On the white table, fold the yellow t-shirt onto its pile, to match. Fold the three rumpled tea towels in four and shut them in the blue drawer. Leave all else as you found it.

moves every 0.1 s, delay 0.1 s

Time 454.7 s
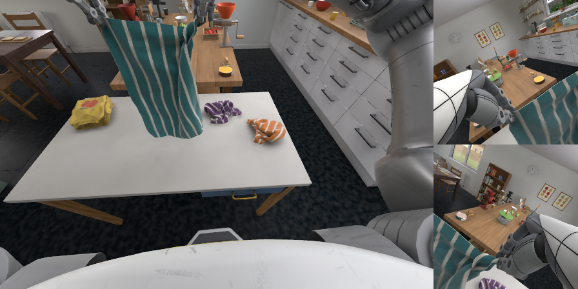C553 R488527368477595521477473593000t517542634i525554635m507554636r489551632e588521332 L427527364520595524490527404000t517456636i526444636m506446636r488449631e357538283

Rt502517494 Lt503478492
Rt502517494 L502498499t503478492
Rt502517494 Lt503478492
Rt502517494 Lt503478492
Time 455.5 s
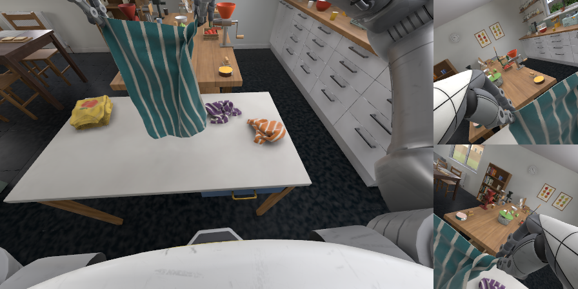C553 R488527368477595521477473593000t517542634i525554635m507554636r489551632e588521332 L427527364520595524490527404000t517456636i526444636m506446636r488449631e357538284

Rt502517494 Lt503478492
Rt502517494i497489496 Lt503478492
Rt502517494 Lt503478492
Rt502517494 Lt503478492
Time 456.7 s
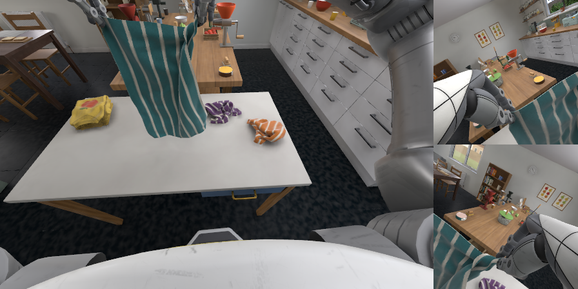C553 R488527368477595521477473593000t517541634i525553635m506553635r489551632e588521332 L427527364520595524490527404000t517456636i526444636m506446636r488449631e357538284

R506507499498500505500t502518493 L505498499t503478492
R508513500496500508500t502518493e515516498 L507497499t503478492
R509518500495501510500t502518493m500495497 L510496499t503478492
R509521500494501512500t502518493 L511496500499500500500t503478492
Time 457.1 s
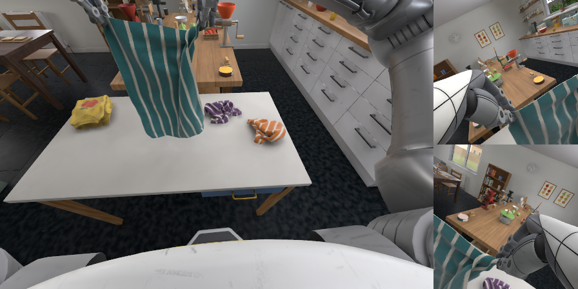C553 R490531368469594517479476595000t517541634i525553635m506553635r489551632e594527331 L429526364520595524490527404000t517456636i526444636m506446636r488449631e358538286

R507521500494501513500t502518493 L510496500t503478492
R505521500494501513500t502518494 L509496499t503478492
R504521499495500512500t502518494 L509496499t503478492
R503522499495500512500t502518494 L509496499t503478492
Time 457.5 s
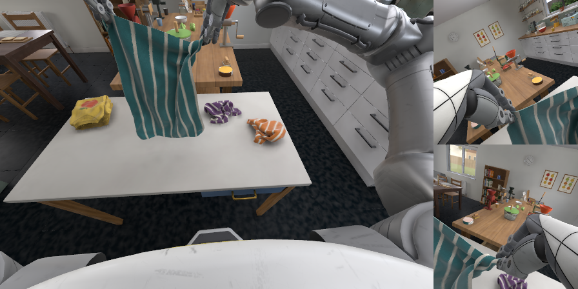C553 R491540369453588510485480597000t517541634i525553635m506553635r489551632e601540329 L433525364520595523490526404000t517456636i526444636m506446636r488449631e360537289

R502522499495501513500t502518493 L509496499500499501500t503478492
R501523499496502513500t502518493 L509496499500499502500t503478492
R499523499496502513500t502518493 L509496499501499503500t503478492
R496523498496502513500t502518493 L509496499501500503500t503478492
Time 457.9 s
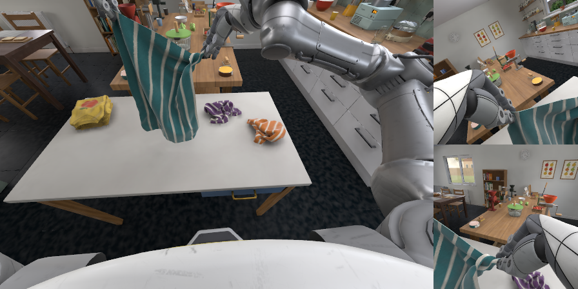C553 R491549368438578506489484598000t517541634i525553635m506553635r489551632e606555327 L436524365518596523490525404000t517456636i526444636m506446636r488449631e363535292

R493523498497502513500t502518493 L508496499500500503500t503478492
R492523498497502513500t502518493 L508496499500499502500t503478492
R491523498496501514500t502518494 L508496499501499502500t503478492
R491521498496502514500t502518494e495542491 L508497499501500503500t503478492
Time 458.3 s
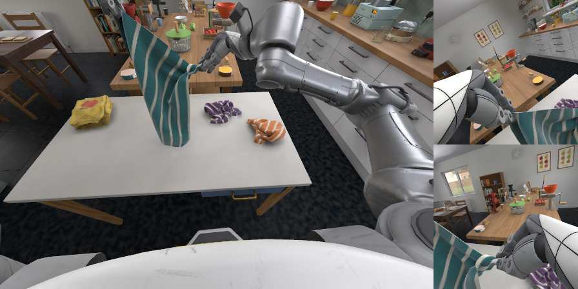C553 R487559368424565504495488599000t517541634i525553635m506553635r489551632e605573325 L439522365514596524490526404000t517456636i526444636m506446636r488449631e365533295

R490520498497502513500t502518494 L508497499500500503500t503478492
R488519498498502513500t502518493 L507497499500499502500t503478492
R487519498498503513500t502518493 L506498499500499502500t503478492
R484518497498503513500t502518493 L506497499501499503500t503478492
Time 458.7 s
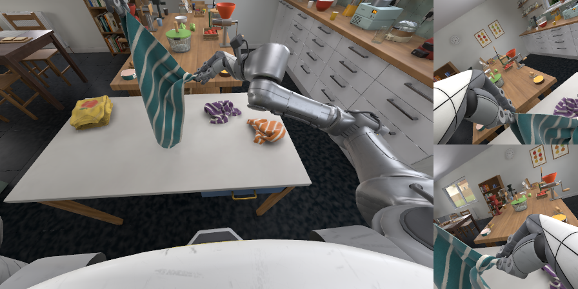C553 R483566368414551503499492600000t517541635i525553635m506553635r489551632e602586322 L442522365511596524490525404000t517456636i526444636m506447636r488449631e367531297

R482517497498503514500t502518493 L507498499501499503500t503478492
R480517497498504514500t502518493 L507498499t503478492
R479516496498504513500t502518494 L506498499500500502500t503478492
R478515496498503512500t502518494e468539481 L505498498500500503500t503478492
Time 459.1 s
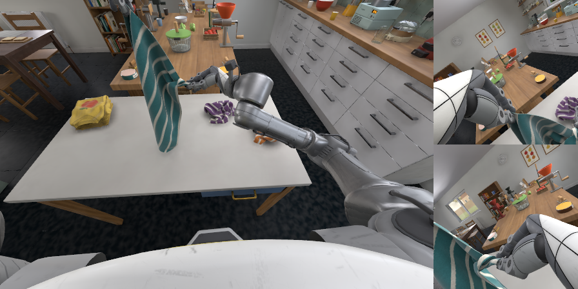C553 R475573367406533506505495600000t517541634i525553635m506553635r489551632e591606315 L444521365507597525490526404000t517456636i526444636m506447636r488449631e370530299

R479513497498503512500t502518494e469534481 L505499498500499503500t503478492
R482510497499502510500t502518493 L505499499t503478492
R486507497499502507500t502518493m500495498 L505498499501500501500t503478492
R492504498499501505500t502518493 L503498499501500501500t503478492
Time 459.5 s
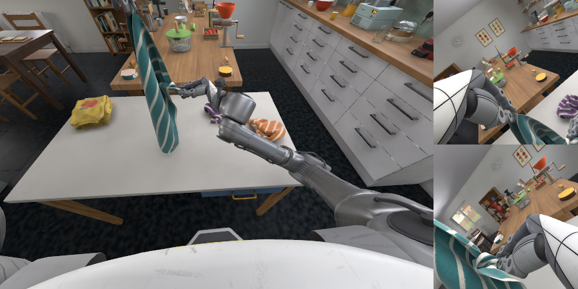C553 R465578367402517509509499600000t517542635i525553635m506553635r489551632e577623306 L446521365504597525490525404000t517456636i526444636m506447636r488449631e373528302

R497501498t502518493 Lt503478492
Rt502519493 Lt503478492
Rt502519493 Lt503478492
Rt502519493 Lt503478492
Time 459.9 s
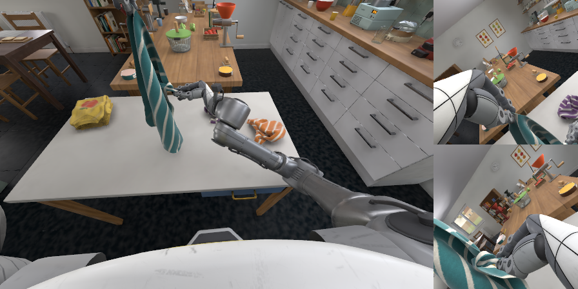C553 R463579366401514510510501600000t517541635i525553635m507553635r489551632e575624305 L447521365503597526490526404000t517456636i526444636m506447636r488449631e373528302

Rt502519493 Lt503478492
Rt502519493 Lt503478492
R500499500t502519493 L501499498t503478492
Rt502519493 Lt503478492
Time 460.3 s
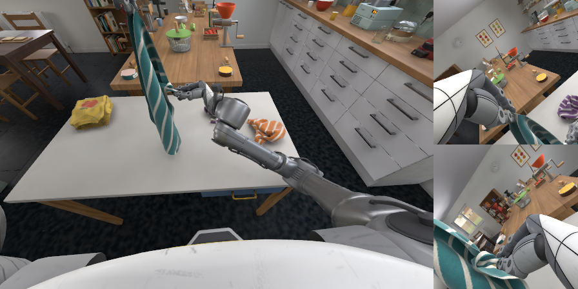C553 R463579366401514510510501599000t517541635i525553635m507553635r489551632e575624305 L447521365503597526490526404000t517456636i526444636m506447636r488449631e373528302

Rt502519493 Lt503478492
Rt502519493 Lt503478492
Rt502519493 Lt503478492
Rt502519493 Lt503478492
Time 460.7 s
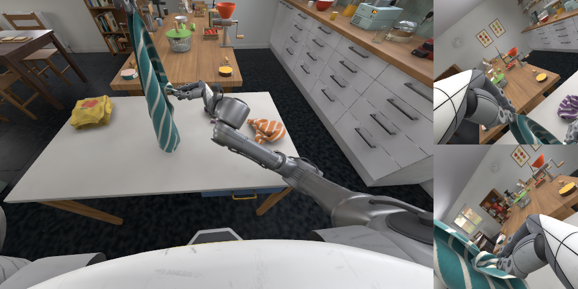C553 R463579367401514510510501599000t517541635i525553635m507553635r489551632e575624305 L447521365503597526490526404000t517456636i526444636m506447636r488449631e373528302

R502499499t502516494i498492497m499497498r500502500 Lt503478492
R505498499501501500500t499502498i501508502m500510501r500509500 Lt503478492
R508498498t497484500i501522501m500522501r500526501 Lt503478492
R511498497t496477500i501528500m500528502r500529500 Lt503478492
